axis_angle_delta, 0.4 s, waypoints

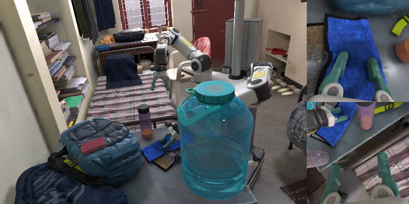R 420 -233 205, 47 23 -85, 43 -90 0, 72. L 617 -79 21, 63 -47 -62, -60 -80 0, 38. Camera 1311 515 717, -66 -60 -45, -63 77 -11

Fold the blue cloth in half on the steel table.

right position: 0.0 0.0 0.0
left position: -3.8 0.8 -0.1; rotation: 0.06 0.06 -1.00 18.2; gripper: 3.8
